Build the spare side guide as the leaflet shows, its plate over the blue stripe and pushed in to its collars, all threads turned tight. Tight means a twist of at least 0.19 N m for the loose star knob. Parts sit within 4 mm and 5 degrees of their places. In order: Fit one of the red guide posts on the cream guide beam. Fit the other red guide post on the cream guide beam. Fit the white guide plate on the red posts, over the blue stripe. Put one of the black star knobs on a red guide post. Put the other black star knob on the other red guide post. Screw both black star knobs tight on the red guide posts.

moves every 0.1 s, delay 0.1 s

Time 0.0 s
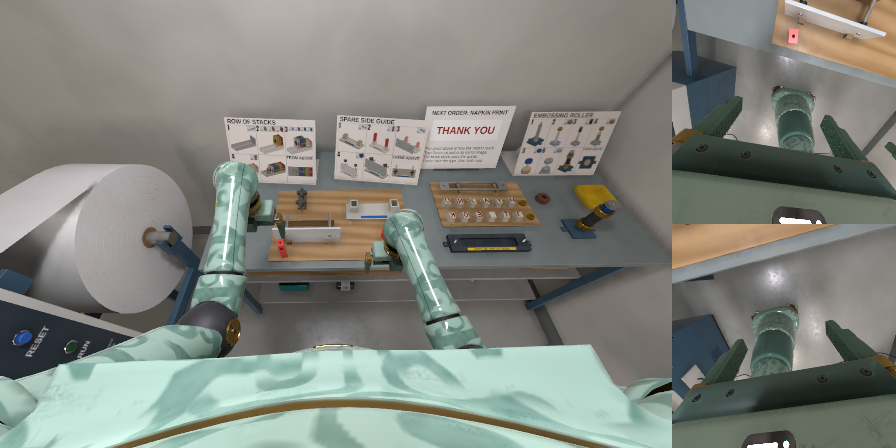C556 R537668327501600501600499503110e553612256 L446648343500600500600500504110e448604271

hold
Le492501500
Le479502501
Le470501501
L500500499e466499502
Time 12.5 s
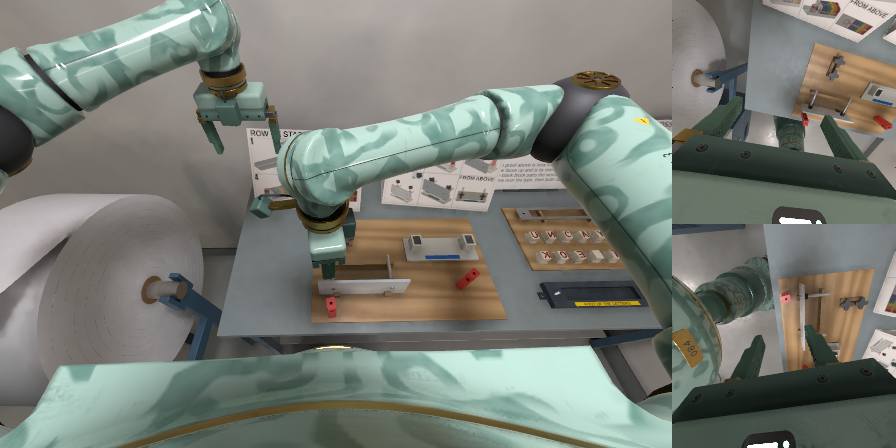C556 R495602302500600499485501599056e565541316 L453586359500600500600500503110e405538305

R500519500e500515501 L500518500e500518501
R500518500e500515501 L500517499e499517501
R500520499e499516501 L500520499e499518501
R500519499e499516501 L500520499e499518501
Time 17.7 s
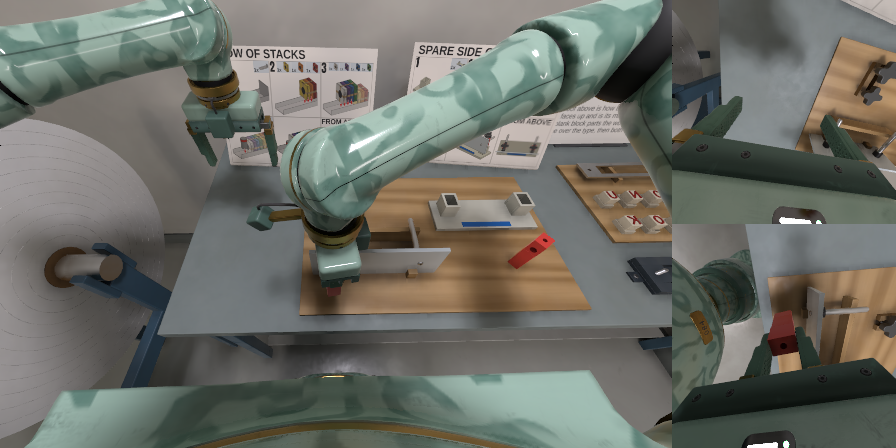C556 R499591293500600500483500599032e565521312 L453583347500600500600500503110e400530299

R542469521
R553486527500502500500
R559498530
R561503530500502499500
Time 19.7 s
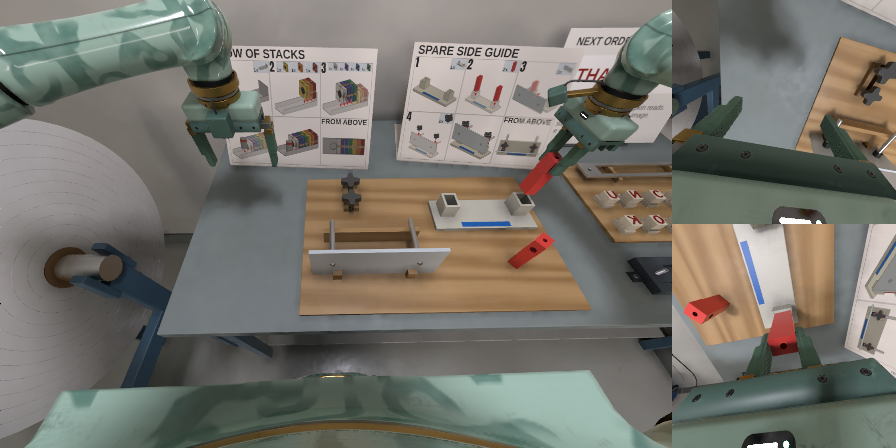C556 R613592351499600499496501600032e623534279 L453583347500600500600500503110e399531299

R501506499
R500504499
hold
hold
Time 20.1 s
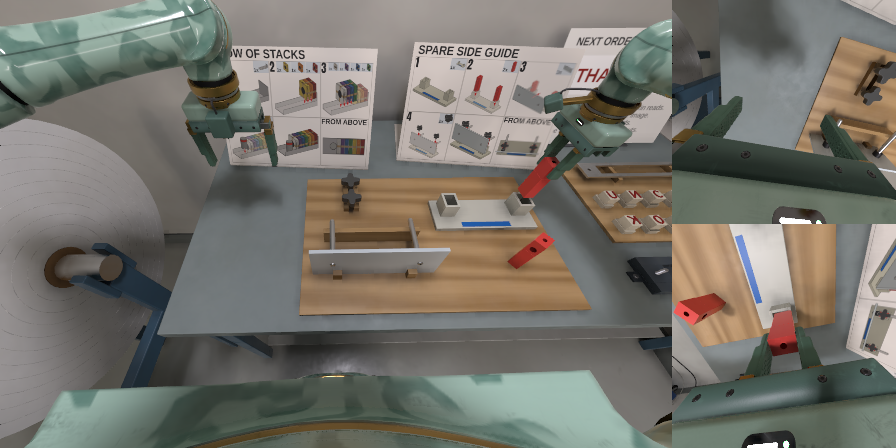C556 R614594351500600500496500600032e623535280 L453583347500600500600500503110e400531299

hold
hold
hold
R500499499
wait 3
R501500497501501500500
R502501495501502500500
R502502495500502500500
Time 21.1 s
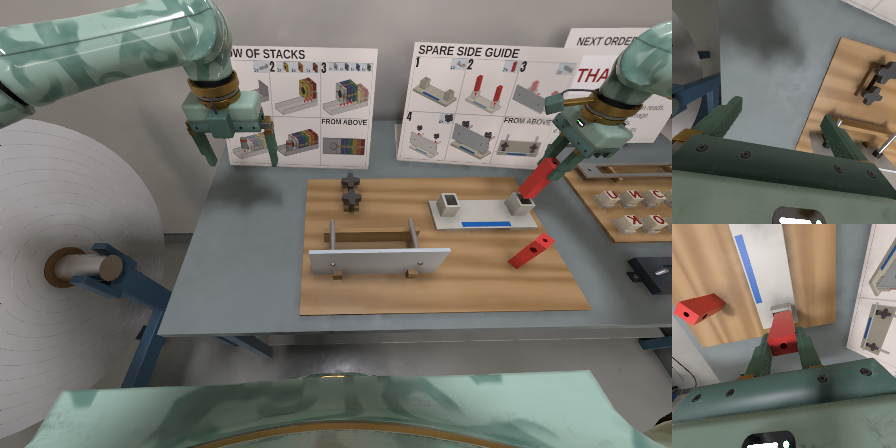C556 R614595350500600500497500600032e624535279 L453583347500600500600500503110e400531299

R502502497
R501503498
R500503499
R500503499
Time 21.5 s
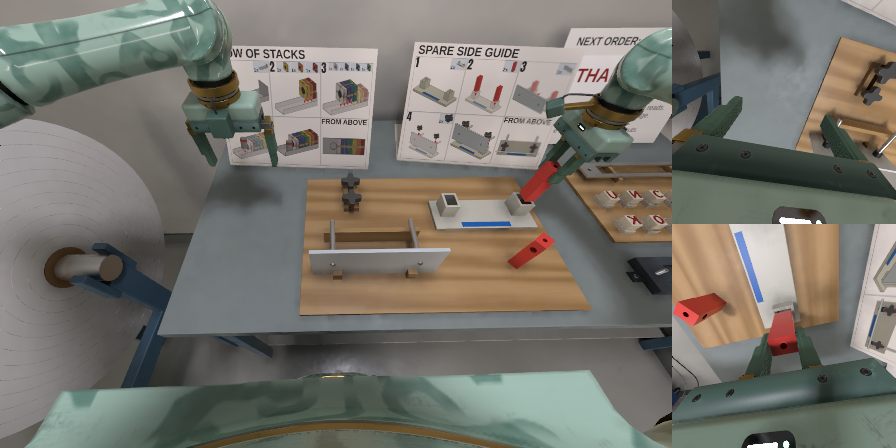C556 R615596349500600500499500600032e625536278 L453583347500600500600500503110e400531299

R500504499
R500507500
R499510500
R500513499
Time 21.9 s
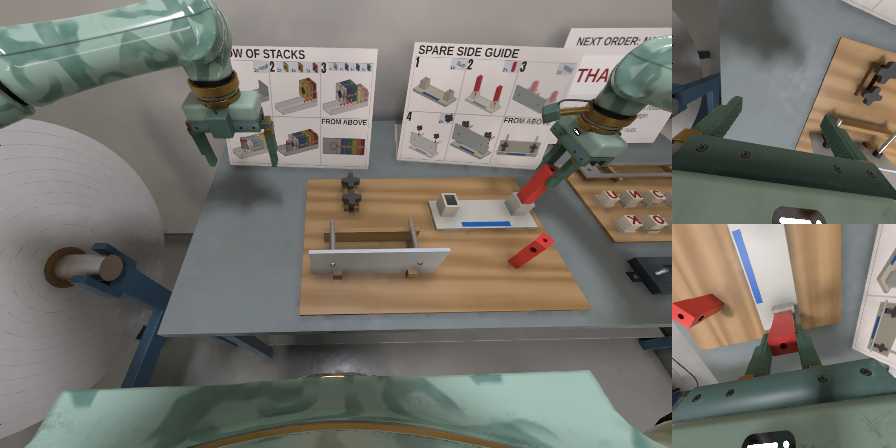C556 R615599349500600500499500600032e625537278 L453583347500600500600500503110e400531299

R500515499
R500514499
R500512499
R500509499
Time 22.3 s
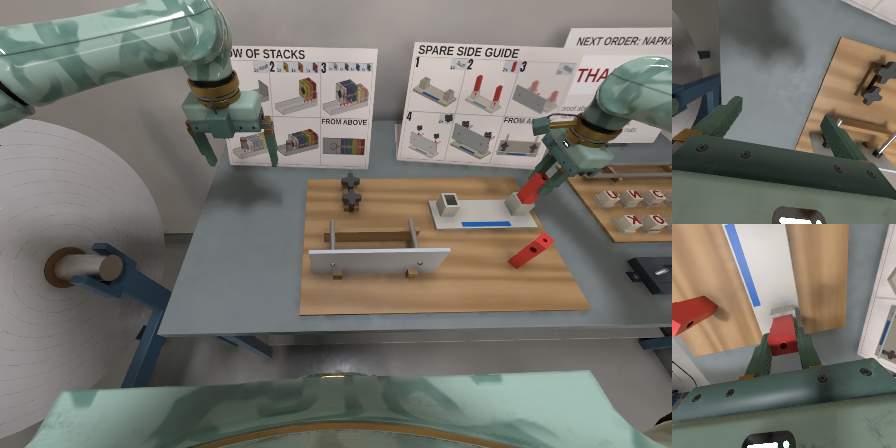C556 R615605349500600500499500600032e624539278 L453583347500600500600500503110e400531299

R500505499
R500502499
hold
hold
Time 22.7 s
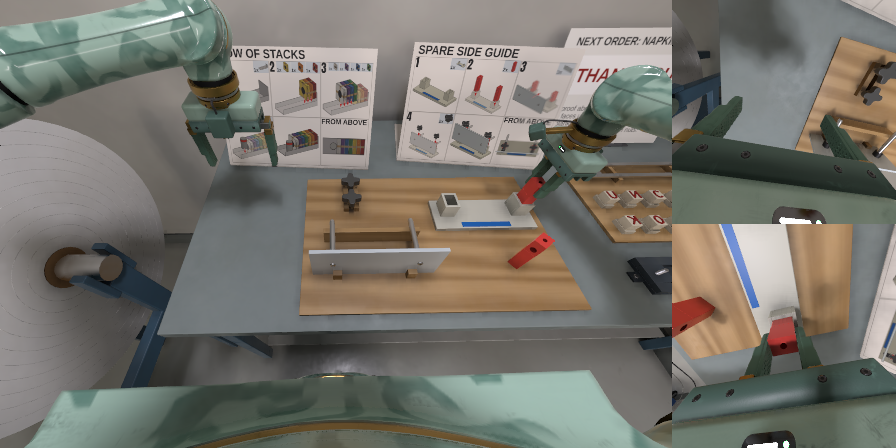C556 R615608349500600500499500600032e624540278 L453583347500600500600500503110e400531299

R500499499500500500524
hold
hold
hold
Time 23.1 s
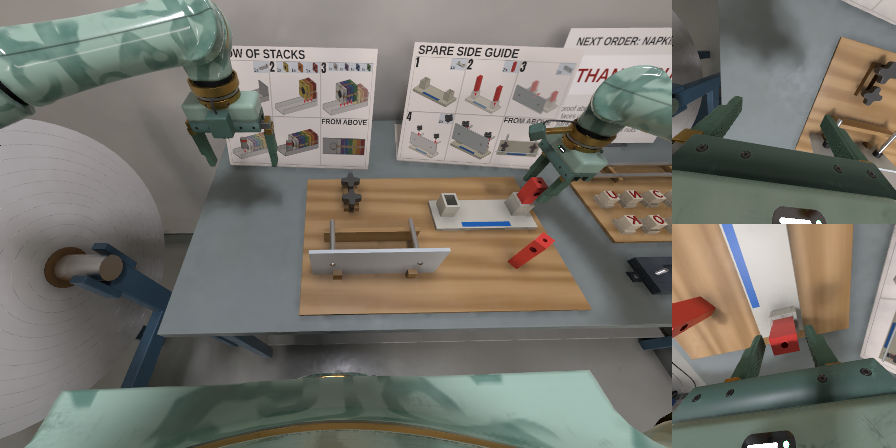C556 R615608349500600500499500600056e624540279 L453583347500600500600500503110e400531299

R499498500
R499489500
R499478499e501488500
R498467494
R496460488500503500500
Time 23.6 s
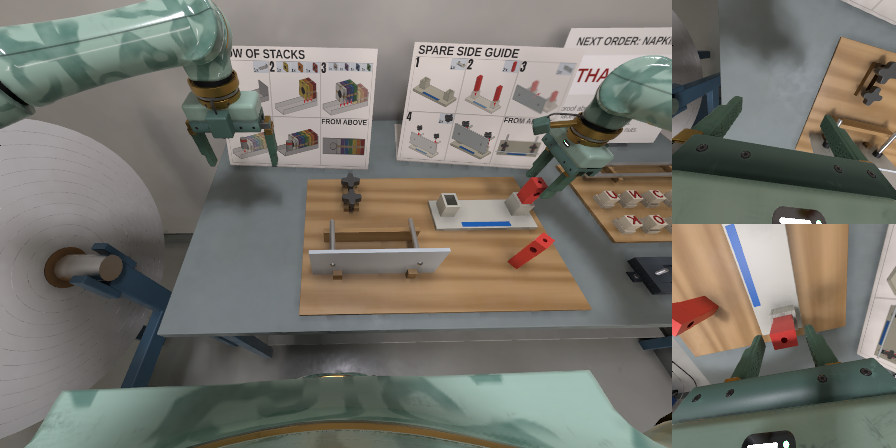C556 R614603349500600500499500600056e624538278 L453583347500600500600500503110e400531299

R492467477499516500500
R487481466499530500500
R483497455499540500500
R481507448499545500500
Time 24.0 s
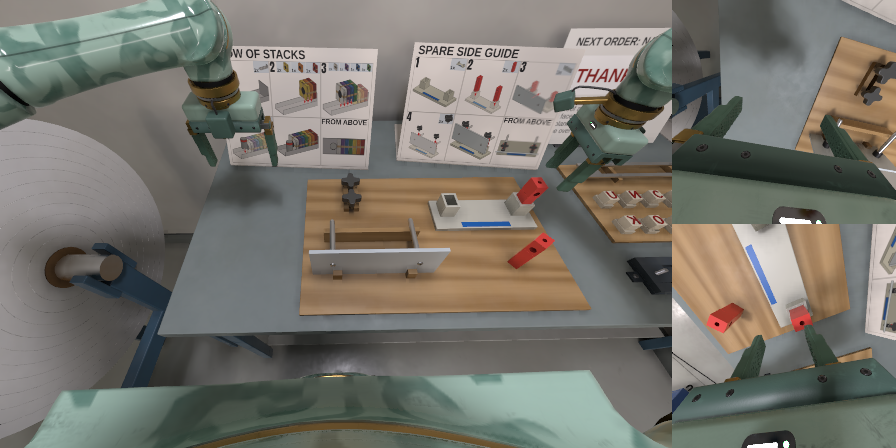C556 R611590340500600501522499598056e629533270 L453584347500600500600500503110e400531299

R481512450500545500500
R483513457499541501500
R488514469499526501500
R492514480
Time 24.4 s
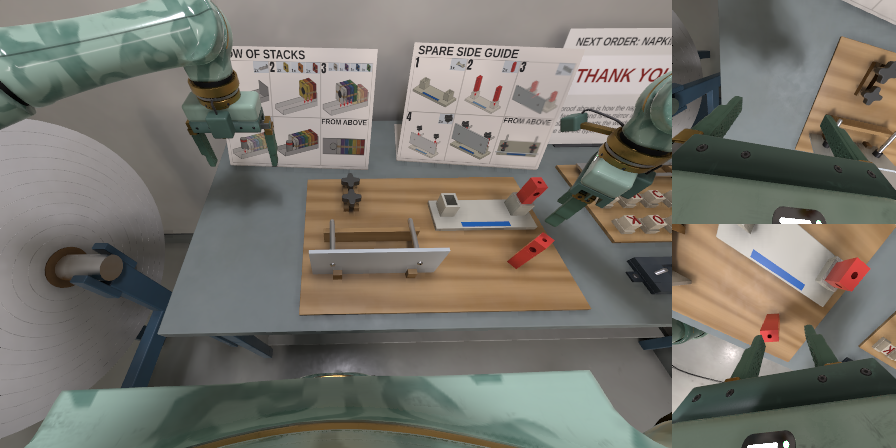C556 R603594320501600501576499565056e635535255 L453584347500600500600500503110e400531299

R496512490
R499509496
R500505499
hold
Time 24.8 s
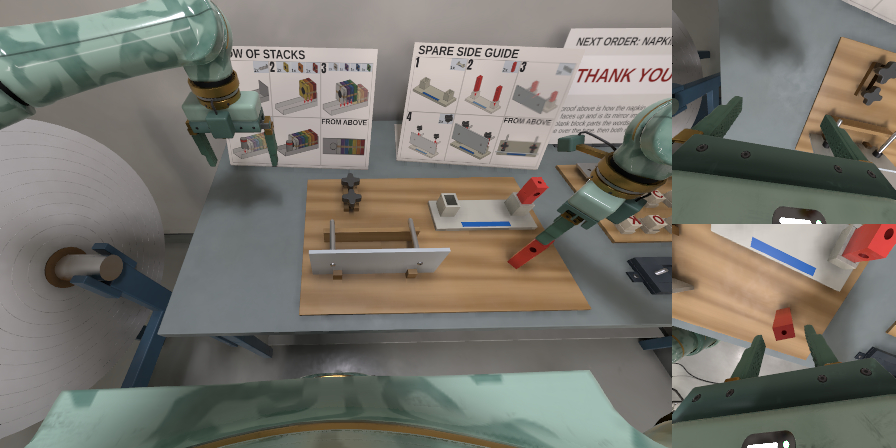C556 R601600315500600500581500559056e636536252 L453584347500600500600500503110e400531299

hold
hold
R501507498
R502515496500501500500
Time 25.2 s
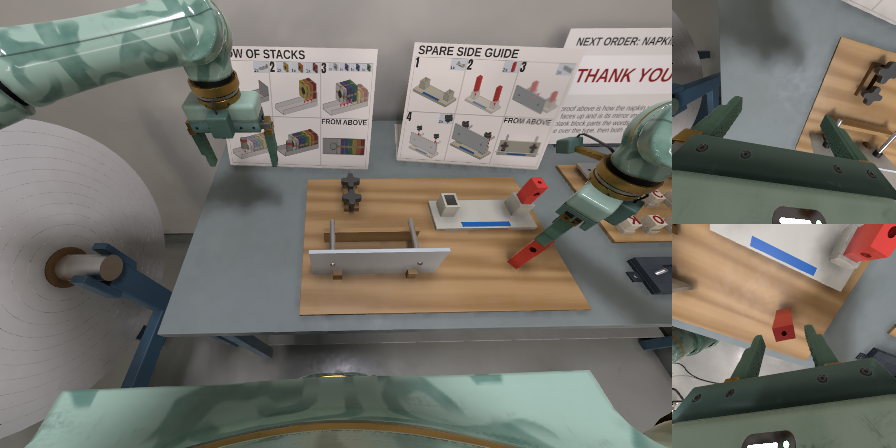C556 R601600315500600500581500559056e636536252 L453584347500600500600500503110e400531299

R501522496
R501525497
R500519499
R500511500500500500472
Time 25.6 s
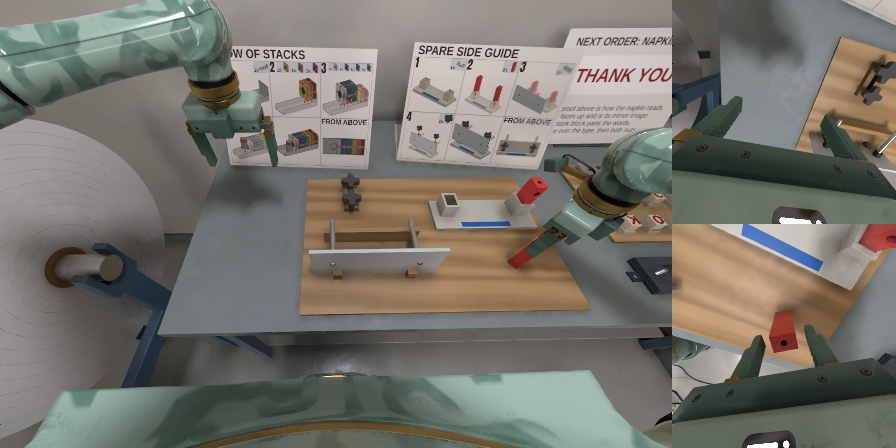C556 R602610313500600500582500558056e636538252 L453584347500600500600500503110e400531299

hold
hold
R500500499
R500499499
R499493500500500500494
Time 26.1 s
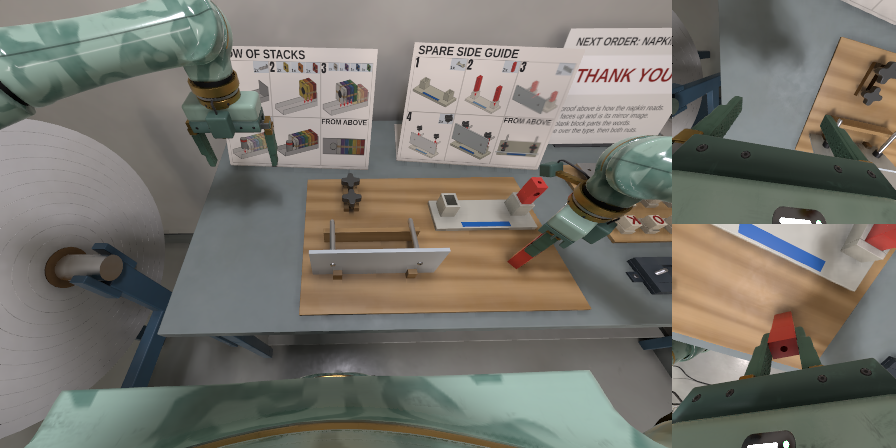C556 R602612313500600500582500558032e635538253 L453584347500600500600500503110e400531299

R498485502500499500500
R491481510500495500500
R481480519500488500500
R471480531500476500500e489490537
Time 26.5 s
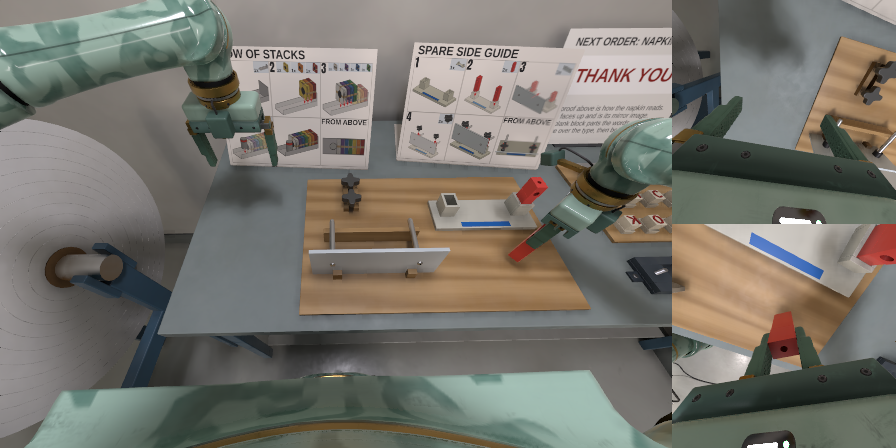C556 R599606317500600500578500562032e635538254 L453583348500600500600500503110e399531299

R464479539500466500500
R461479542501464500500
R459480543501464501500
R462482540501464500500
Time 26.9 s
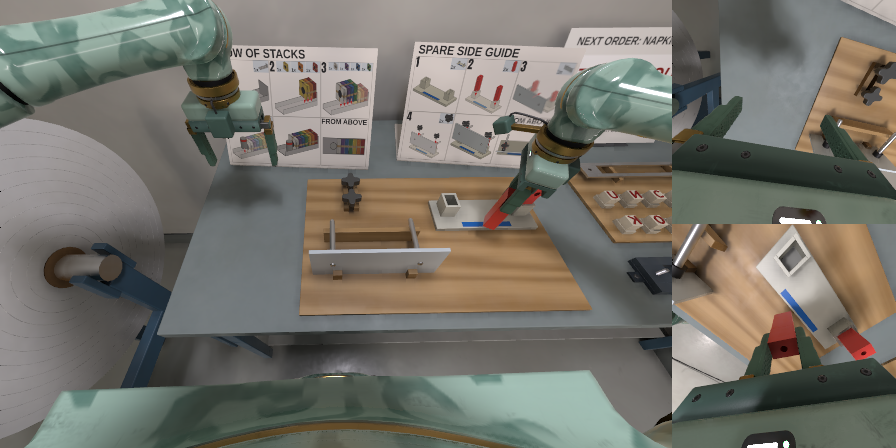C556 R584597333500600500539500592032e627533273 L453583347500600500600500503110e400530299

R466486535501465500500
R474493526501477501500
R484500517501491500500
R493504508
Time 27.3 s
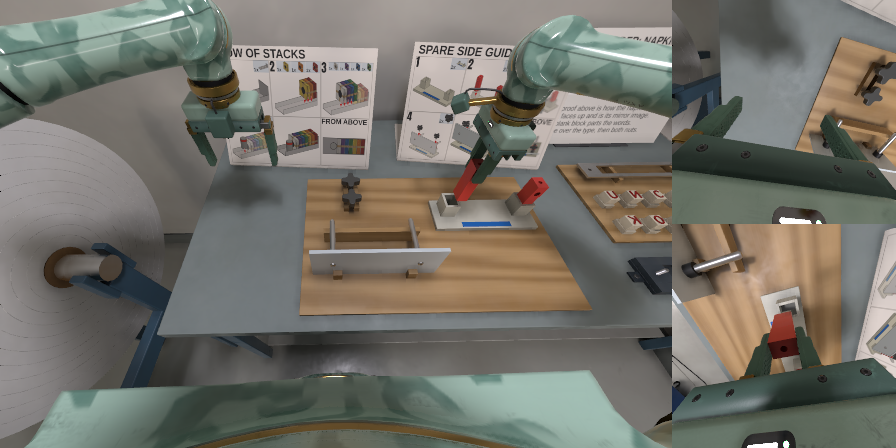C556 R571592347500600500499500600032e615532289 L453583347500600500600500503110e400530299

R498504502
R500504500
R500503499
R500502499
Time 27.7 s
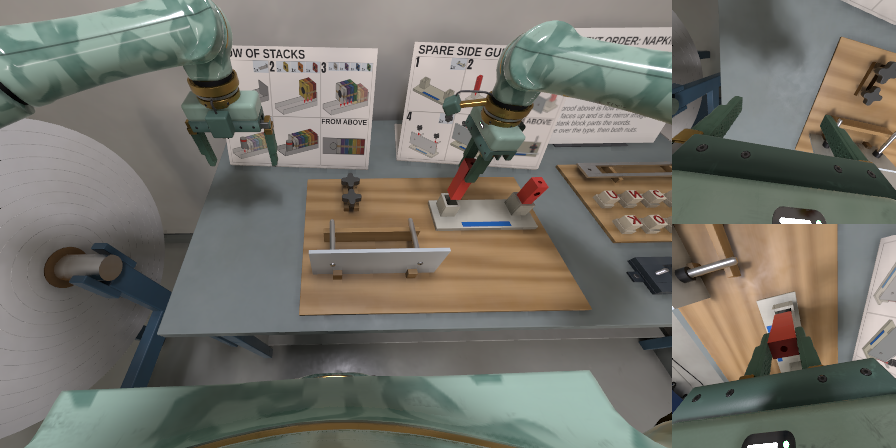C556 R569594349500600501499499600032e613533292 L453583347500600500600500503110e400530299

hold
hold
hold
R501501500
R501504500
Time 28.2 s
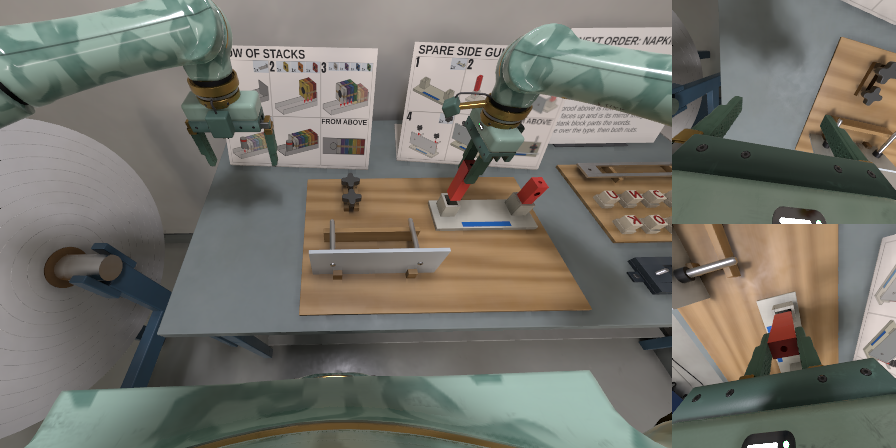C556 R569595349500600500499500600032e613533292 L453583347500600500600500503110e400530299

R500505500
R500505500
R500506499
R500506499
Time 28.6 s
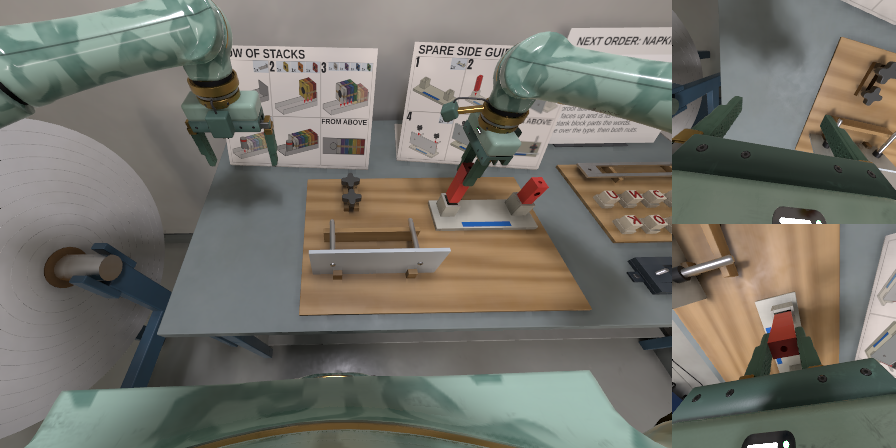C556 R570597349500600501499500600032e613534292 L453583347500600500600500503110e400530299

R500508499
R500509499
R500513499
R500516499
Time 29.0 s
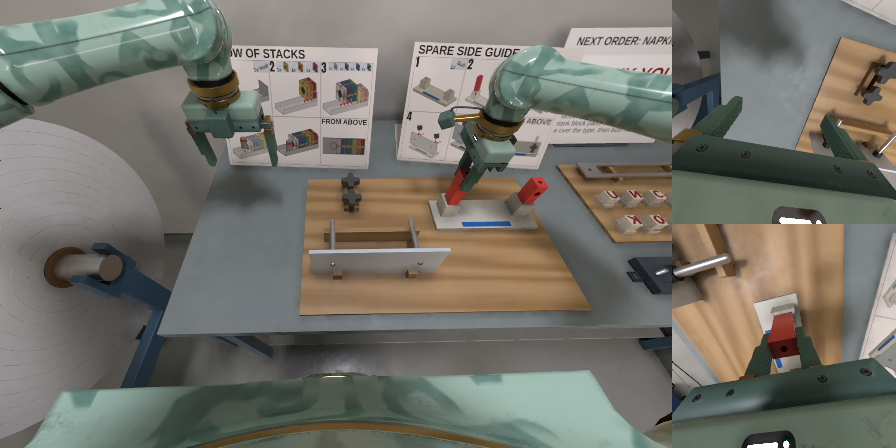C556 R570601349500600501499499600032e613536292 L453583347500600500600500503110e400530299

R500515499
R500512499
R500508499
R500505499499500500500
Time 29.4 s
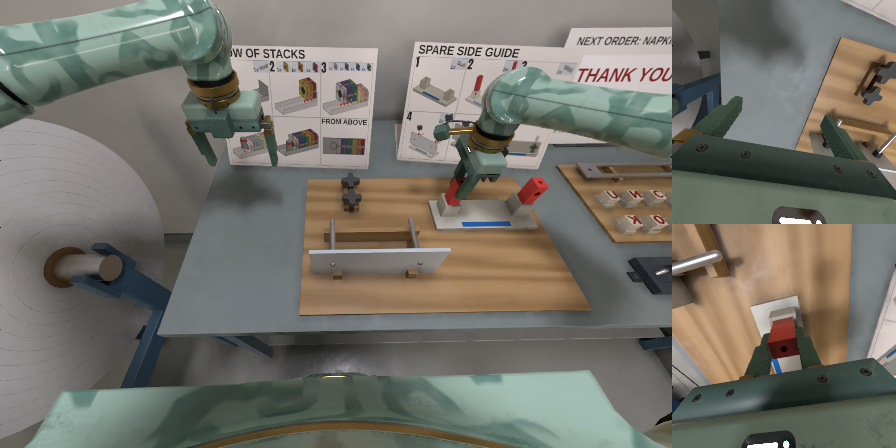C556 R570608349500600501499499600032e613539292 L453583347500600500600500503110e400530299

R500502499
hold
hold
R500501499500500500524
hold
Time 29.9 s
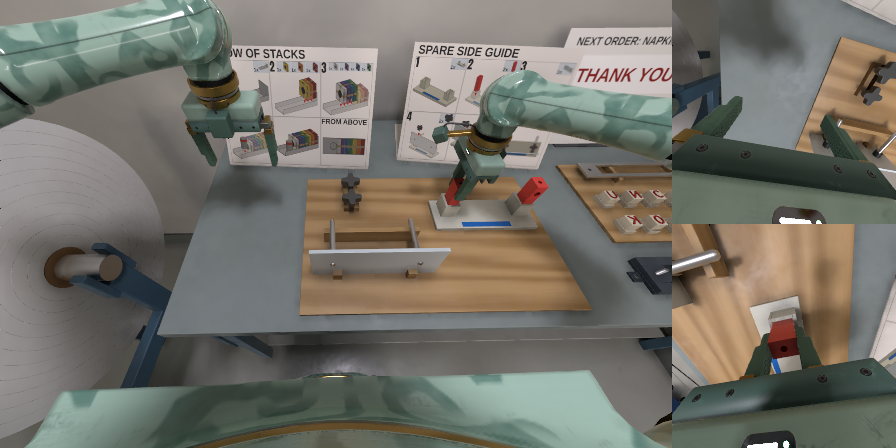C556 R570609349500600500499500600032e612540292 L453583347500600500600500503110e400530299

hold
hold
R500492500e500493500
R500481500
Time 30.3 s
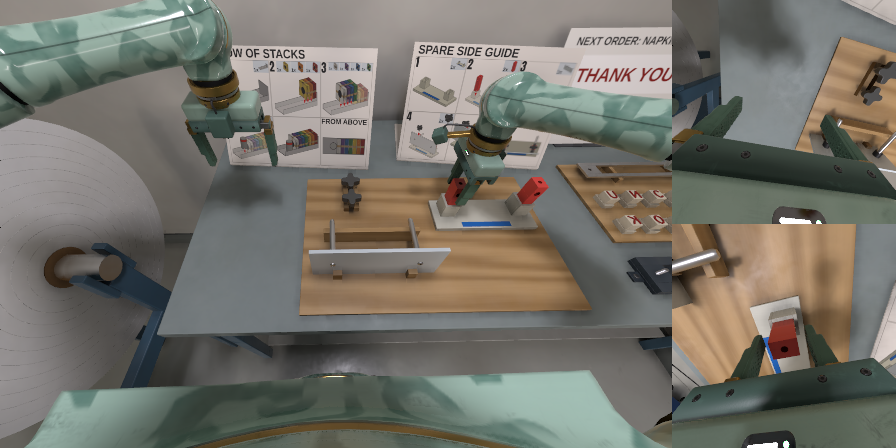C556 R570609349500600500499500600056e612540292 L453583347500600500600500503110e400530299

R497469497
R491459492
R480460484
R466473472
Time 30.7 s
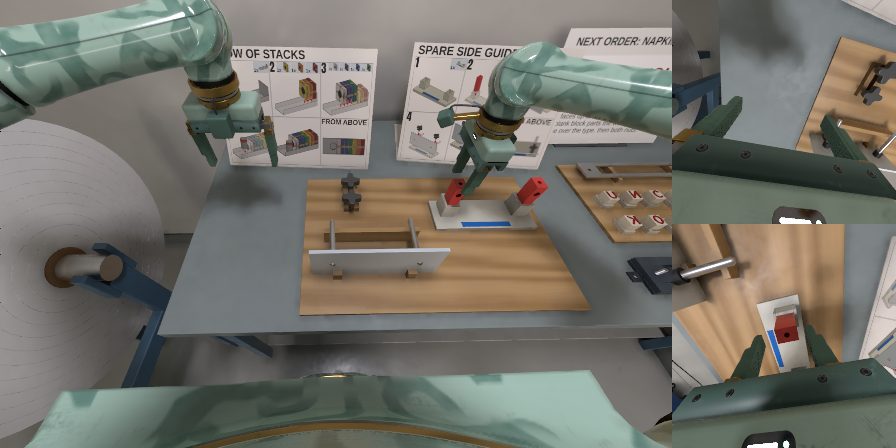C556 R568597347500600501499499600056e613534292 L453584347500600500600500503110e400531299

R456488463
R450499459
R448505456499500501480
R447507455
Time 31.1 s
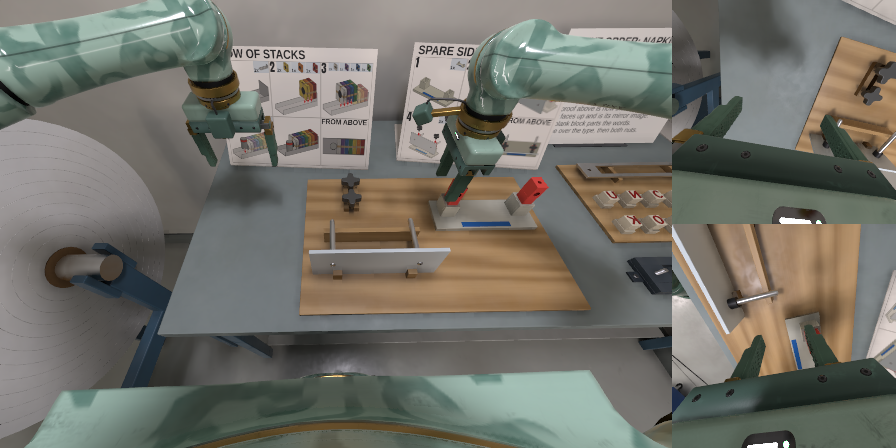C556 R550590333501600501499499600056e610528294 L453584347500600500600500503110e400531299

R447507456
R449508458
R457510464
R470512474
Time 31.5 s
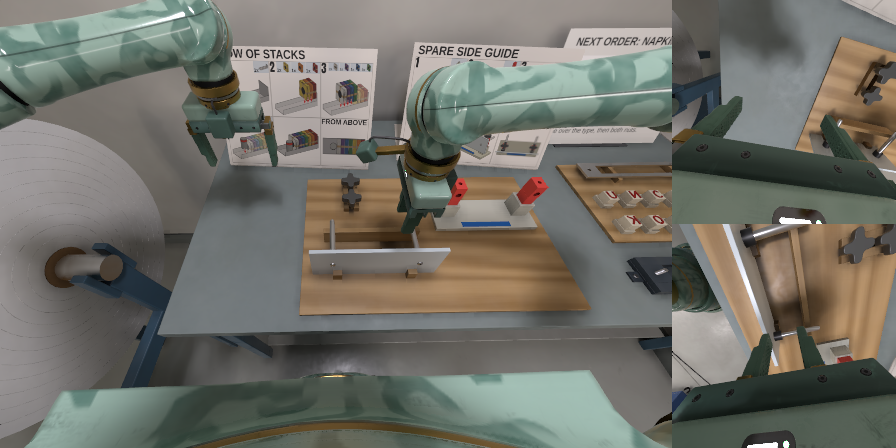C556 R528593315500600501499499600036e598526302 L453584347500600500600500503110e400531299

R484512485
R494510493
R499507498
hold
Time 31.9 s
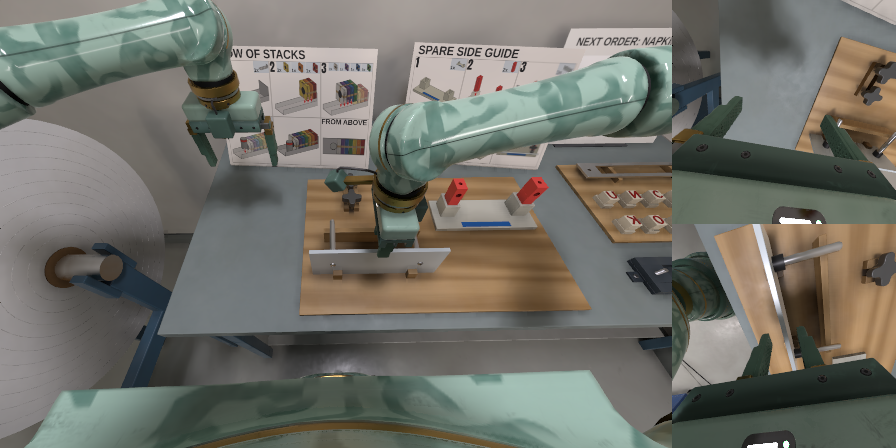C556 R520598308500600500499500600036e590528306 L453584347500600500600500503110e400531299

hold
hold
R500506499
R500513499
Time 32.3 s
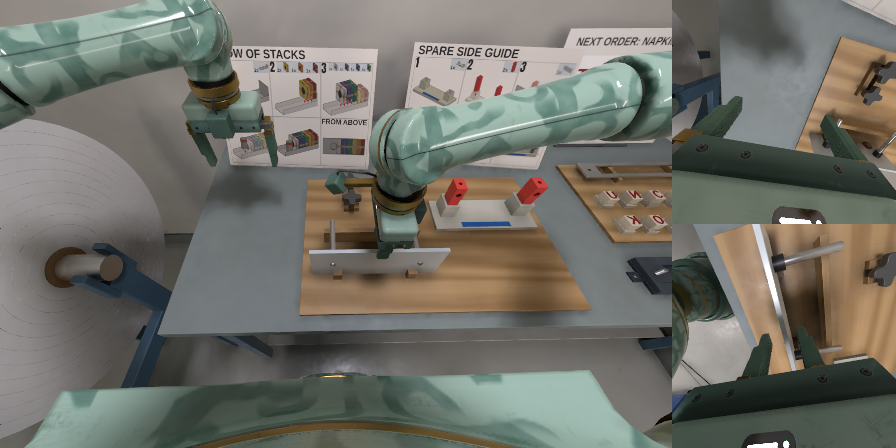C556 R520599308500600500499500600036e590529306 L453584347500600500600500503110e400531299

R500517499
R501518500
R501519500
R500518500
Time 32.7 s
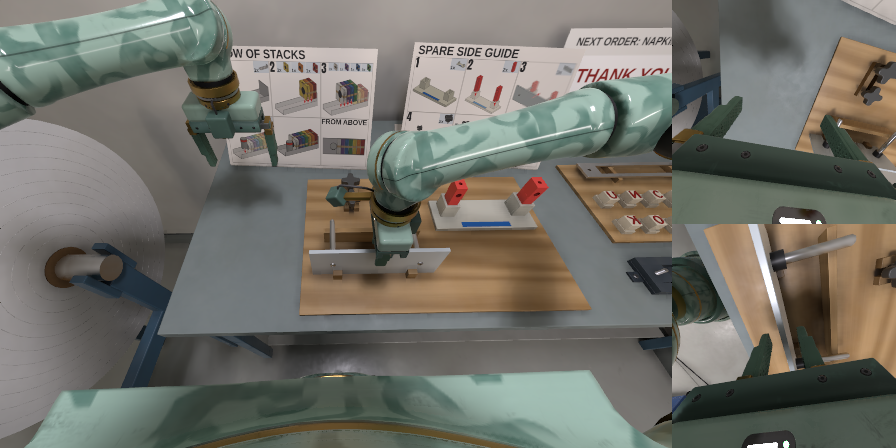C556 R520607308500600500499500600036e590534307 L453584347500600500600500503110e400531299

R500513499
R500507499500500500464
hold
hold
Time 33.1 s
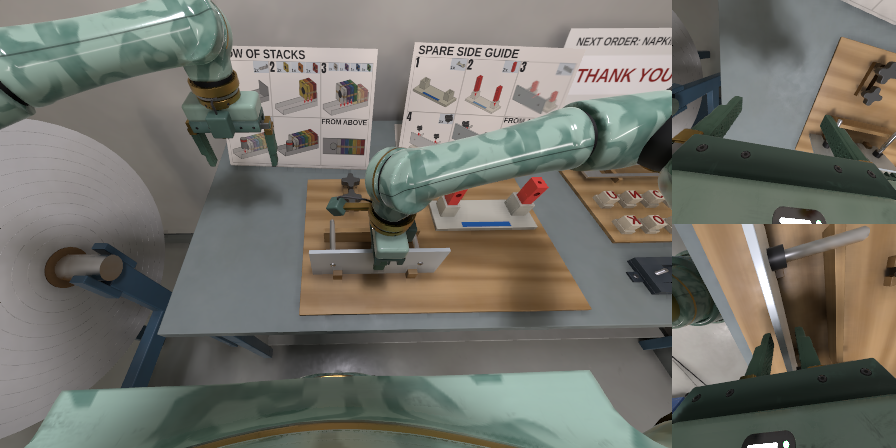C556 R520612308500600500499500600015e590538307 L453584347500600500600500503110e400531299

R500500500
R500498499
R501490499
R503480500
R513476500
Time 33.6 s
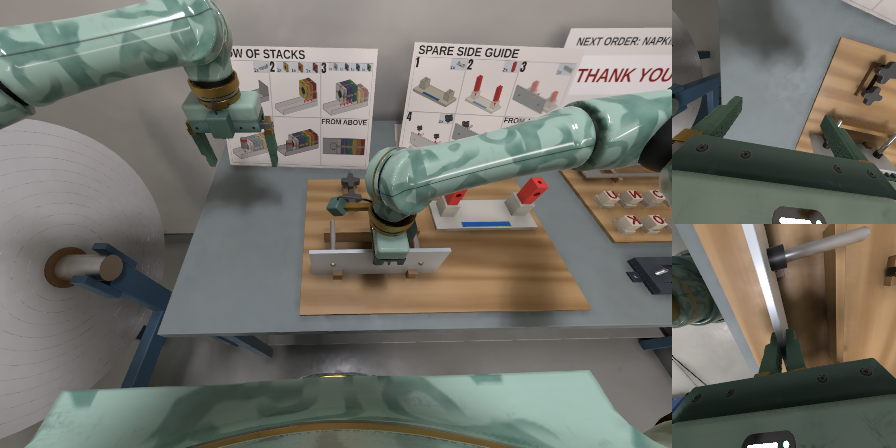C556 R520611308500600500499500600008e590537307 L453584347500600500600500503110e400531299

R527477500
R545484500
R558492501 L502500500500499500500
R563497501 L510503500500496500500
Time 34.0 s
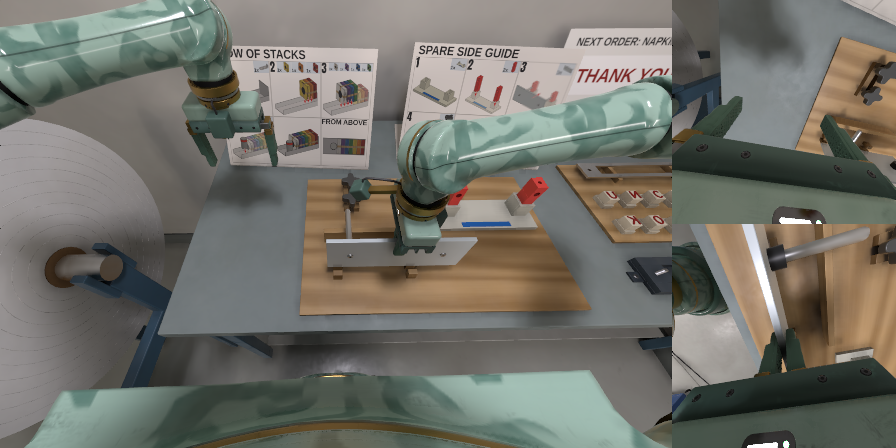C556 R532602308499600500498500600008e602531300 L453584347500600500600500503110e400531299

R564499500 L520508501500492500500
R565499501 L534515503500487500500
R565499501 L547520504500482500500
R566499501 L555523505501478500500
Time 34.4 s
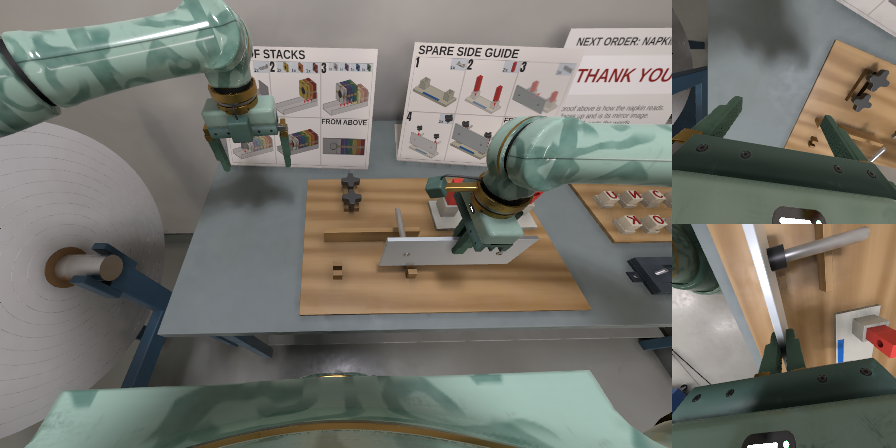C556 R559602308499600500498500600008e624534279 L462587348500600500599500515110e406531302

R563499501 L558524505501477500500
R553499504 L559525505501477500500
R541499509 L559526506501476500460
R526499514 L555525506502476500460
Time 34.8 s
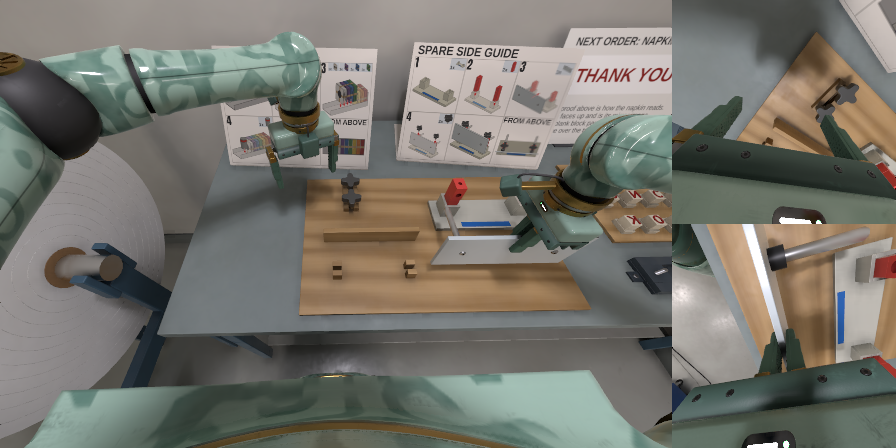C556 R584602309499600499498501600008e634536258 L486598351500600499588501547110e428535309

R513499515 L548523505502478500460
R505498510501500499500 L534520503501486499482
R501497505 L520517501
R499497502 L509512500
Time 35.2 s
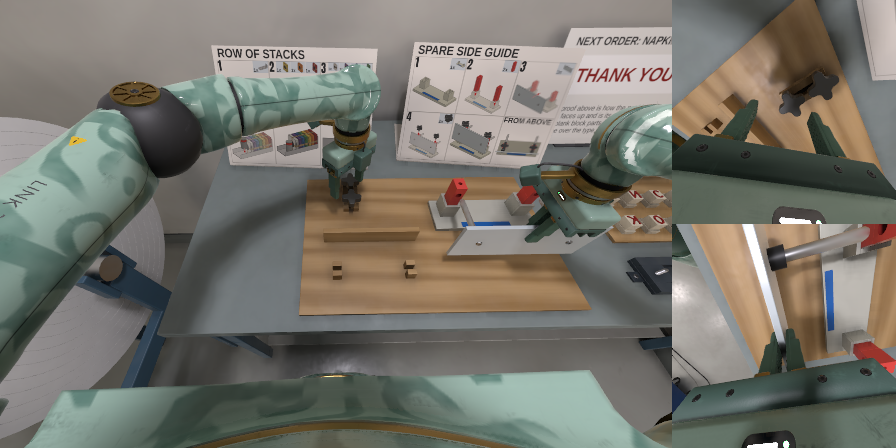C556 R592602314500600500499500600008e634536257 L506608353499600499570501571063e451541308

R498498502 L502507500
L500503500
hold
hold
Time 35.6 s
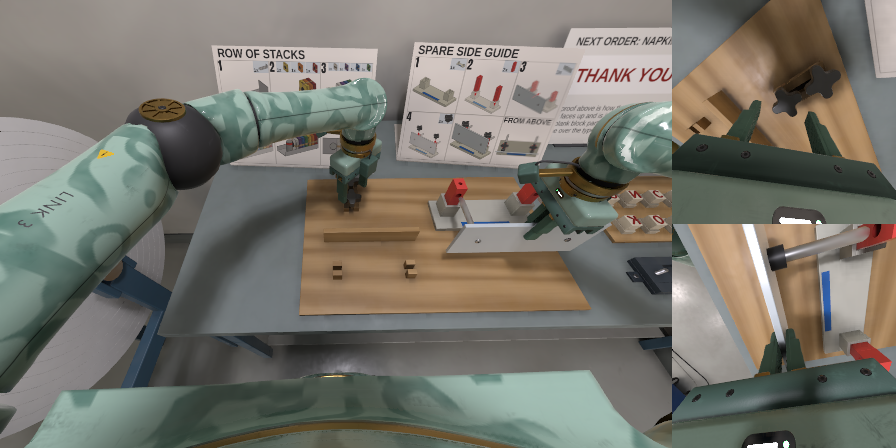C556 R592602316500600500498500600008e634536258 L509612353500600500570500572062e455544307

R500498499
L499500500
R500499500 L499505502
R500500501501500500500 L499511503500499500500
R499501502 L500514502
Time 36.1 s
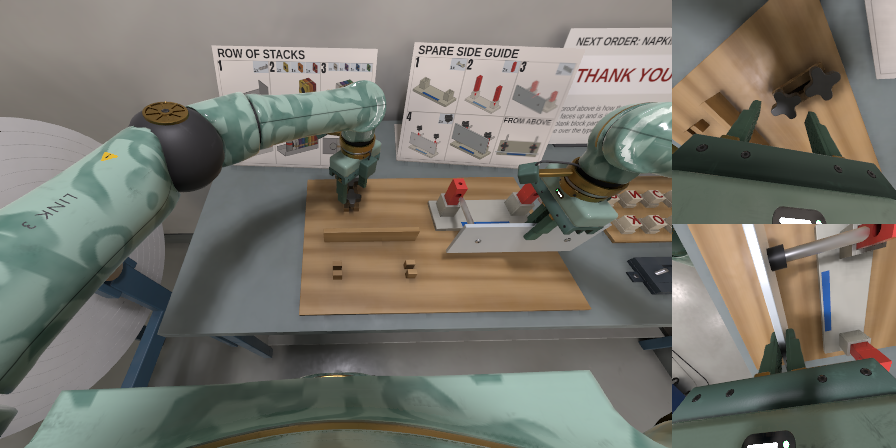C556 R592602316500600500499500600008e634536258 L509614354500600500570500572062e455545307

R499500503 L500515501
R499498504 L500512501
R499498505 L500507500501500500472
R499498507
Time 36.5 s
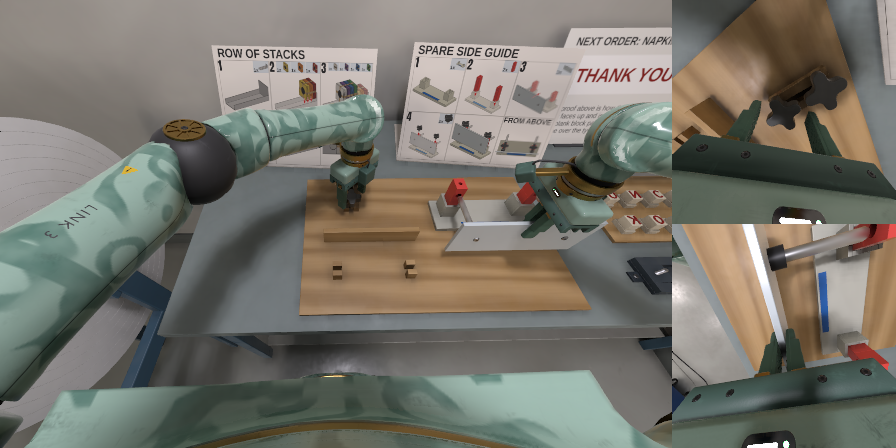C556 R592603317500600500499500600008e634536259 L509620355500600500569500572062e458549306

R500498509 L499500499500500500500
R500498512
R500498517e495496514
R499498523e492495519 L500499500500500500492
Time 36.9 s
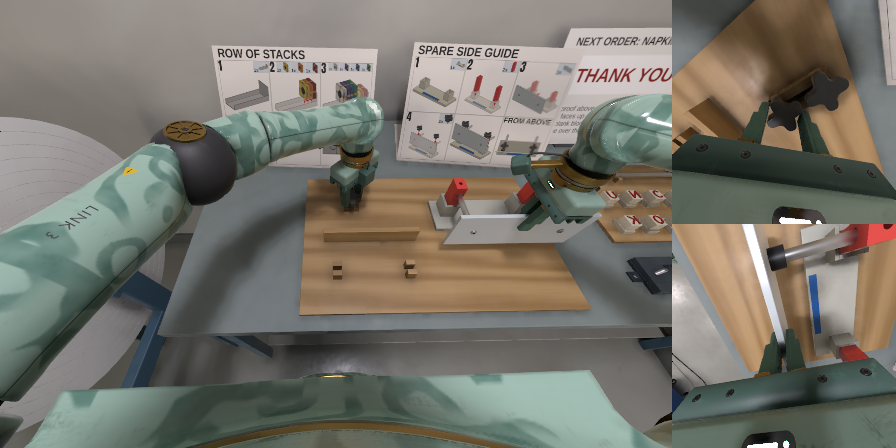C556 R592603322500600500498500600008e632536262 L509620355500600500569500572041e458549306

R499498527e490496522
R498499527501500500500
R499499525
R499498520
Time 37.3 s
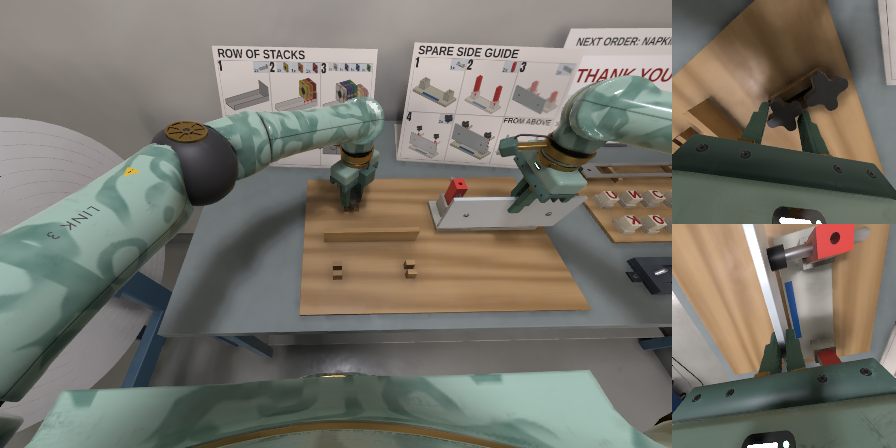C556 R592603334500600501498499600008e628535271 L509620355500600500569500572041e458550306

R499498514
R500498509
R500498505
hold
